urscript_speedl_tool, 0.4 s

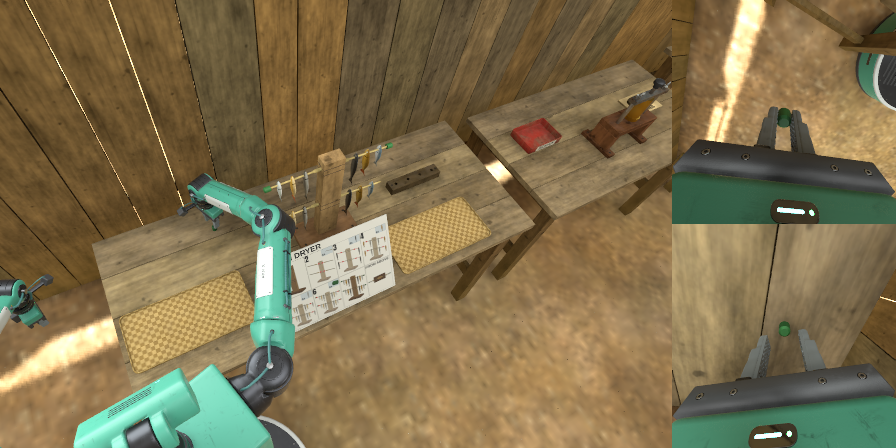R -353 1422 914, 0 100 0, -77 0 64, 38. L -818 1414 515, 0 100 0, 69 0 -73, 17. Base. Camera 1481, 6 84 54, 100 -8 0

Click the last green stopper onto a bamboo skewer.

speedl(in_tool([-0.006, 0.000, 0.058, 0.00, 0.00, 0.00]), a=5) # right
rq_move(167) # right
speedl(in_tool([0.000, 0.000, 0.000, 0.00, 0.00, 0.00]), a=5) # left
rq_move(255) # left
set_base([0.000, 0.000, 0.000])
